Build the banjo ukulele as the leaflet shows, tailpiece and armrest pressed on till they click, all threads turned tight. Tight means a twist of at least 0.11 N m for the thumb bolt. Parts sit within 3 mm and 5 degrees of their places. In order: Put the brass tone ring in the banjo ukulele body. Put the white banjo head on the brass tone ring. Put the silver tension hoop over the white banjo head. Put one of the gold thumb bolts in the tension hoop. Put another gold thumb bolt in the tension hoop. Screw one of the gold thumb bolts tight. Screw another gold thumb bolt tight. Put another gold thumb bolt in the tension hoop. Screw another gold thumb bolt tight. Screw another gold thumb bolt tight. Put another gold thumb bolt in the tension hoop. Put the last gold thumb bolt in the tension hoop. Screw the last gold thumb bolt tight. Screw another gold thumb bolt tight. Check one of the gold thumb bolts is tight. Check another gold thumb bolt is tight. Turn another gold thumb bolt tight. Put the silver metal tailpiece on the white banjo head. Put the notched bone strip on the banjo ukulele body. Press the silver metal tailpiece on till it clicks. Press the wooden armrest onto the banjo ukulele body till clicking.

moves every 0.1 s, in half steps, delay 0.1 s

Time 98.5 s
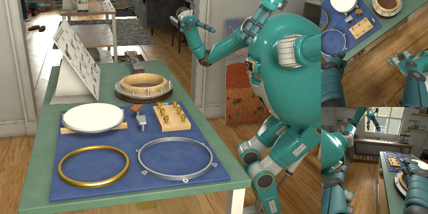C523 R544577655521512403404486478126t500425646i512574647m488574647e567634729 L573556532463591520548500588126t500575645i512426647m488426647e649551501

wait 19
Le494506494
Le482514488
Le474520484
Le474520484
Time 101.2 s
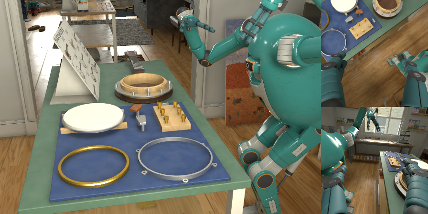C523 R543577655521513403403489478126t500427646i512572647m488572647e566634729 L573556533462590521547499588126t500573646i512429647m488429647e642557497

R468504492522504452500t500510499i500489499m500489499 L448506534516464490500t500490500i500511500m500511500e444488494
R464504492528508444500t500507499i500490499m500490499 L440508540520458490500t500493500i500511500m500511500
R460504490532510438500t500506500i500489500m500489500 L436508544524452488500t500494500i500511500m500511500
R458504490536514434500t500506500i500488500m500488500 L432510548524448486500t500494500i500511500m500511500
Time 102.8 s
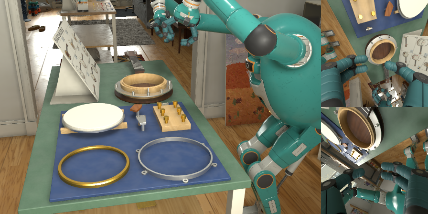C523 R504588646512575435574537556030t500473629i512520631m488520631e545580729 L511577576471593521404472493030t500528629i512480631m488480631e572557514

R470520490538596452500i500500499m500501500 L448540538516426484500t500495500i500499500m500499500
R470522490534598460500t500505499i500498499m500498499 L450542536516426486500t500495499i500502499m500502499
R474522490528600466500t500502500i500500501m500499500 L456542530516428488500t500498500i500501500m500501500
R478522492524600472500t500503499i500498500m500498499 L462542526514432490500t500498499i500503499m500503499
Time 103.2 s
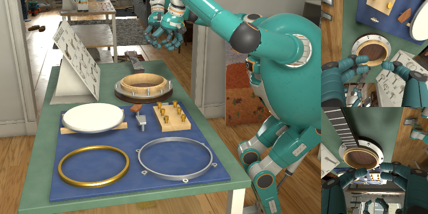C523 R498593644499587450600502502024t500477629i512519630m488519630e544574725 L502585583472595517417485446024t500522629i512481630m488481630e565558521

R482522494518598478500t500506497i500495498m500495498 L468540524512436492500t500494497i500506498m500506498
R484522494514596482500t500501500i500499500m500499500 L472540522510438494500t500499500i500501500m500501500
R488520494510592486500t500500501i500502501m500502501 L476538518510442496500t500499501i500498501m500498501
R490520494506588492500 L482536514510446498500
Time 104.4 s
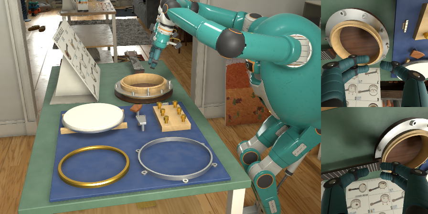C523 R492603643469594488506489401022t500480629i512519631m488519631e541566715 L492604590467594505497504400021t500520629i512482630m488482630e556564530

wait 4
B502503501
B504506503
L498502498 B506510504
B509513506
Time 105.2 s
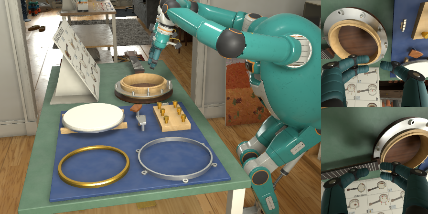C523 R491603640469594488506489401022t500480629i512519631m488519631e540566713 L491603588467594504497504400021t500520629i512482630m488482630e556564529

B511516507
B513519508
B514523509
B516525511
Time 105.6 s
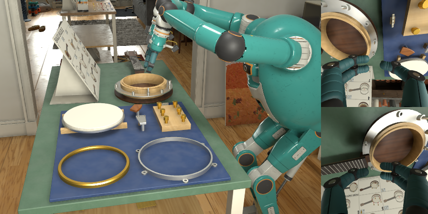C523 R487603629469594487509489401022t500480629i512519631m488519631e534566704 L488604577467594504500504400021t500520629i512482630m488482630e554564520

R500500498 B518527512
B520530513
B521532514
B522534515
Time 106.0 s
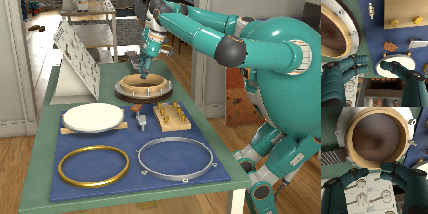C523 R479603610470594486512489401022t500480629i512519631m488519631e525566688 L483604558467594502503504400021t500520629i512482630m488482630e551564504

B523536516
B524537516
B524538516
B525538517
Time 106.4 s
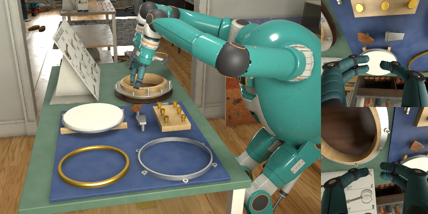C523 R472604585471594485517489402022t500480629i512519631m488519631e513566666 L477604533467594501508504400021t500520629i512482630m488482630e548564484

B525539517
B525539517
B525539517
B525539517
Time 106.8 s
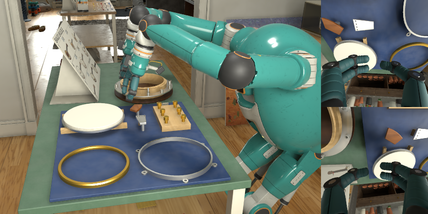C523 R465604559471594483522489403022t500480629i512519631m488519631e502566641 L473604507467594499513504401021t500520629i512482630m488482630e547564461

B524538516
B524536515
B523535515
B522534515
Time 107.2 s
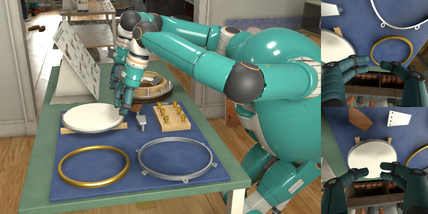C523 R459604530472594482527489404022t500480629i512519631m488519631e490566611 L470604478467594497519504402021t500520629i512482630m488482630e546564434

B520532514
B519529513
B518527512
B516525511
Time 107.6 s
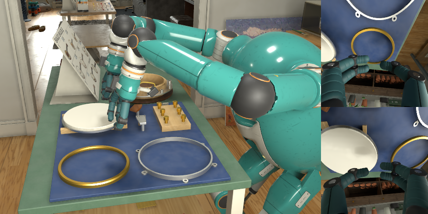C523 R455603508473594481531490406022t500480629i512519631m488519631e484566591 L469604458467594496523504403021t500520629i512482630m488482630e546564417

B514522509
B512519508
B510515507
B508512506
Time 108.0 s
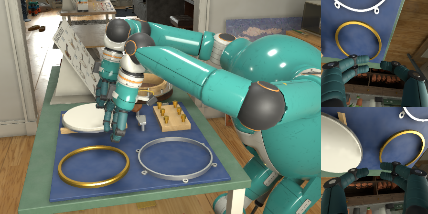C523 R454604496474594480534490406022t500480629i512519631m488519631e481566580 L468604445467594495525504403021t500520629i512482630m488482630e547564407

B506509504
B504506502
hold
hold
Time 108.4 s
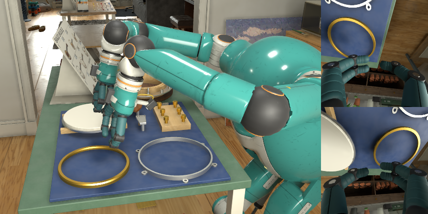C523 R453604490474594480535490407022t500480629i512519631m488519631e479566574 L468604440468594495526504404021t500520629i512482630m488482630e547564402

hold
hold
hold
R492528494506502490500 L490522500502500492500
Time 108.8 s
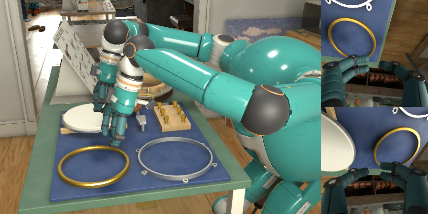C523 R453603491474594480535489407022t500480629i512519631m488519631e479566574 L468604440468594495526504404021t500520629i512482630m488482630e547564402

R482556490514506480500 L480544502502500484500
R476572486518508476500 L474560500502500478500
R476572486518508476500 L472562500504500476500
R482562488516506480500 L474560502504500476500
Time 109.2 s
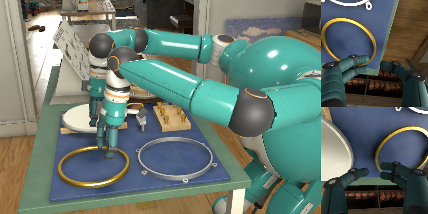C523 R450615488487599490529494405022t500480629i512519631m488519631e478570566 L464614440480598497526502404021t500520629i512482630m488482630e542567406

R486544492512504486500 L476556502502500478500
R492522496506502492500 L482544502502500484500
L486532502502500488500
L492516500
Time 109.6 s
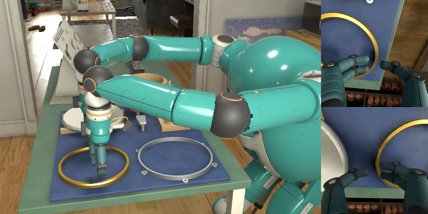C523 R447624487497600498526498404022t500480629i512519631m488519631e479574556 L460625441495600499527500404021t500520629i512482630m488482630e533573415

L498506500
hold
hold
R500500500
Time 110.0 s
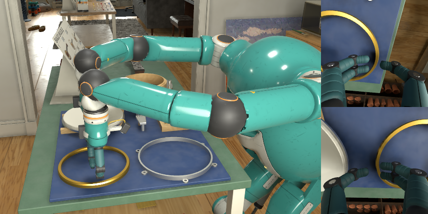C523 R447623487497600497526498404022t500480629i512519631m488519631e479574556 L459626441496600499527500404021t500520629i512482630m488482630e532574417

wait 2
R498514494 L500514494
R496530488 L500530488
R496534488 L500534488
R498530492t500501500 L500530492
R500526498t500504499i500498499m500498499 L500526498t500497499i500502499m500502499
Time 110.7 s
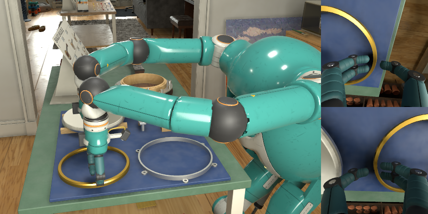C523 R446629485497600498526498404022t500480629i512519631m488519631e479578554 L459632439496600499527500404021t500520629i512482630m488482630e533577416

R500522500t500503500i500497500m500498500 L500524500t500498500i500502500m500502500
R500514500t500504499i500497499m500497499 L500514500t500496499i500503499m500503499
Rt500506497i500494498m500495498 Lt500494497i500505498m500505498
Rt500500499i500499500m500499500 Lt500499500i500501500m500501500
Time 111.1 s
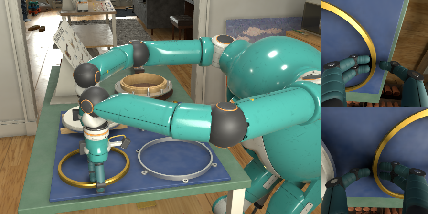C523 R446633485497600497526498404017t500483629i512517630m488517630e479579554 L460636439496600499527500404017t500517629i512483630m488483630e533579416

Rt500502499i500497499m500497499 Lt500498499i500502499m500502499
Rt500501502i500497501m500497501 Lt500499503i500503502m500503502
Ri500496501 Lt500497501
Rt500503501i500496501m500497501 Lt500497501i500503501m500503501
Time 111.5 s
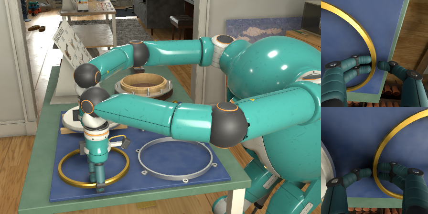C523 R446633485497600497526498404010t500486628i512513630m488513630e479579554 L460636439496600499527500404010t500514629i512487630m488487630e533579416

Rt500504501i500501501m500496501 Lt500496500i500499500m500499500
Ri500501500m500496501
Rt500504500m500501500 Lt500497501
Rt500502498i500496498m500497498 Lt500501500i500501500m500501500
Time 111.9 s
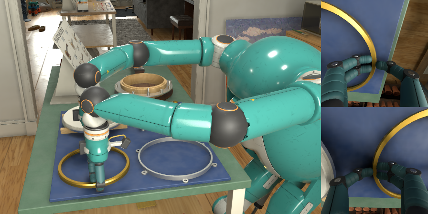C523 R446633485497600497526498404005t500489630i512513631m488511631e479579554 L460636439496600499527500404006t500510629i512486631m488486631e533579416

Rt500505496i500493497m500494496 Lt500498498i500505498m500505498
Rt500508494i500490496m500491495 Lt500495495i500508496m500508496
Ri500492496 Lt500492494i500508496m500508496
Rt500509494i500492496m500491496
Rm500492496 Lt500492495i500507497m500507497
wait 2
R500484500 L500484500t500491495
R500462500 L500462500
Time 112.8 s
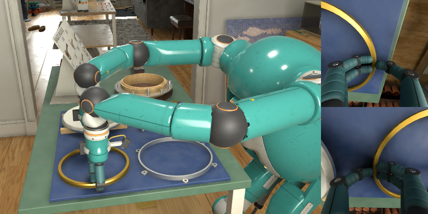C523 R446633485497600498526499404003t500490629i512511630m488510630e479579554 L460636439496600499527500404004t500509629i512488630m488489630e533578416

R498436500 L500436500
R500420504 L502420504t500491493i500508496m500508496
R506416518500502500500 L506416518
R512426538 L512426538500502500500
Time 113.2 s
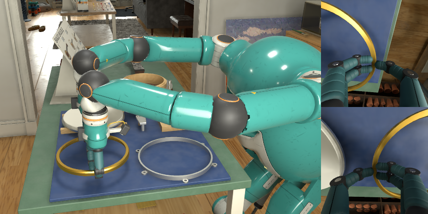C523 R446621485497600498527499404003t500490629i512511630m488510630e479573553 L459624439496600499527500404003t500509629i512488630m488489630e532573417

R520454566500502500500 L520456566
R526482588500502500500 L526484586500502500500
R530498598500504500500 L528498596500504500500
R530500600 L528498596
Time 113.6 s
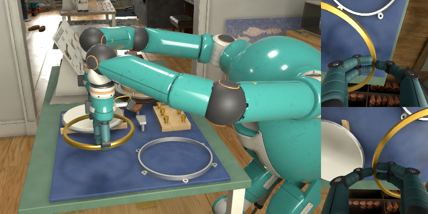C523 R451610498496600498525499403003t500490629i512510630m488510630e478568568 L463614452496600499526500403003t500509629i512488630m488489630e531568420

R530500598498502498500 L528500594500502500500
R530500598500504498500 L528500594500504500500
R530500600500504498500 L528500594
R532500600 L528498594
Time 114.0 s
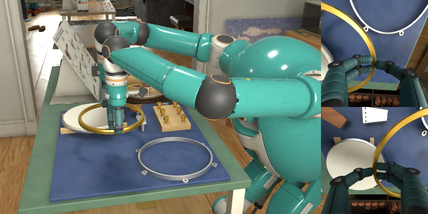C523 R458611519495600498523499403003t500490629i512510630m488510630e481568590 L469614473496600498523499403003t500509629i512488630m488489630e528567426

R530498594500502498500 L526500590502502498500
R526500586500504498500e544486582 L524500582502504498500
R520500570e540488566 L518500564
R514500550t500509493i500493498e532488546 L514498546500502500500
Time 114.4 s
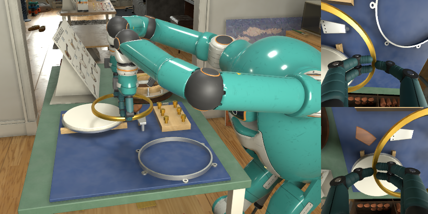C523 R465611541496600497521498402003t500490629i512510630m488510630e491566613 L476614495497600499521500402003t500509629i512488630m488489630e523566438

R508500526e516496522 L506500522
R502500510e504502506
hold
L500500496
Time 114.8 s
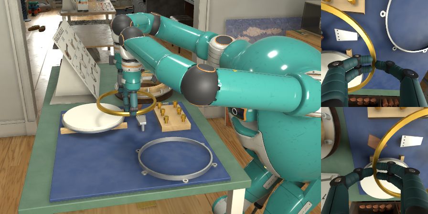C523 R467611546496600497521498402003t500490629i512511631m488510630e494565616 L477614500497600499521499402003t500509629i512488630m488489630e523566441

B500499499
B499496492
B499491478
B498486463
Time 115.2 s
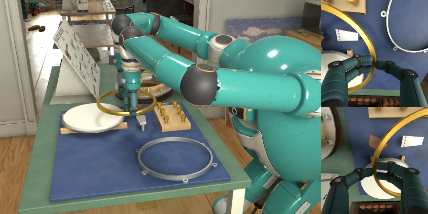C523 R467611549496600498519499402003t500490629i512511631m488510630e496565621 L477614502497600499519500402003t500509629i512488630m488489630e520566445

Ri500492496 B497480450
B495476439
B495473432
B495472430
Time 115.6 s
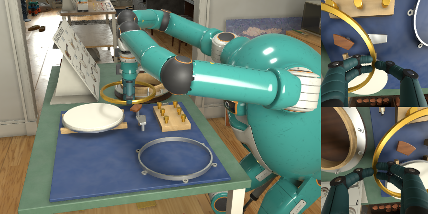C523 R470611575496600498506499400003t500490629i512511631m488510630e507565640 L473614527497600499506500400003t500509629i512488630m488489630e510566462

B495473431
B495475435
B496478443
Lt500490492m500507497 B497482454
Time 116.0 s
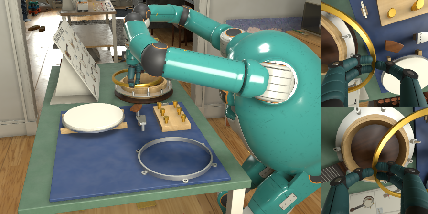C523 R484611617496600499483498402003t500490629i512511631m488510630e538565674 L476614570496600500483499402003t500509629i512488630m488489630e495566501

B498487467
B499493482
hold
hold
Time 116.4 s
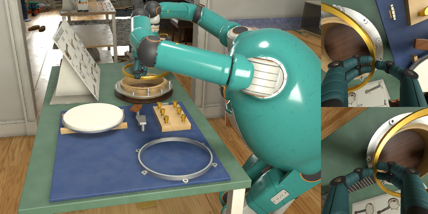C523 R491611632495600499474498403003t500490629i512511631m488510630e547565682 L480614585496600500474499403003t500509629i512488630m488489630e493566512

hold
hold
hold
hold
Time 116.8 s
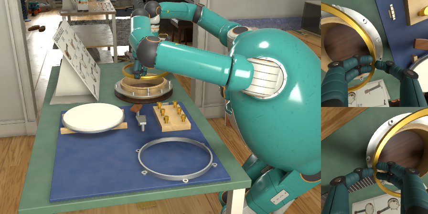C523 R491611631496600499475498403003t500490629i512511631m488510630e547565681 L479614585496600500475499403003t500509629i512488630m488489630e493566511

hold
R500510500 L500512500
R500524500500500500500 L500522500
R500528500 L500526500
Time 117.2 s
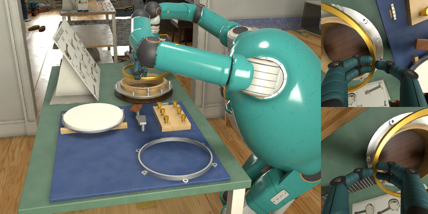C523 R491612631496600500475499403003t500490629i512510631m488510630e547565681 L480615585496600500475499403003t500509629i512488630m488489630e493566512

R500522500 L498522498
R500510500 L500512498
R500502500
hold
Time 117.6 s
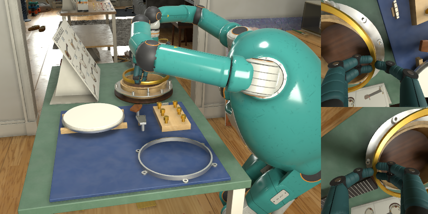C523 R491616631496600500475499403003t500490629i512510631m488510630e547567682 L480619585496600500475499403003t500509629i512488630m488489630e493569511

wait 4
R498500500i500492495m500493497 L498500500
R496504500 L496504500
R494508500 L494506500
R494508500498500500500 L492506500
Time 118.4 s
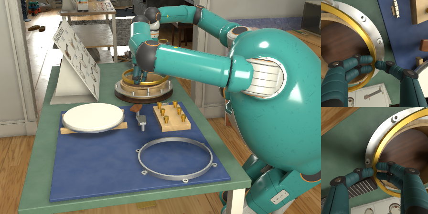C523 R491617631496600500475499403003t500490629i512510631m488510631e547567682 L479620585496600500475499403003t500509629i512488630m488489630e493569511

R494506500 L494506500498500500500
R494506500 L494506500
R494506500 L494504500
R494506500498500500500 L496506500
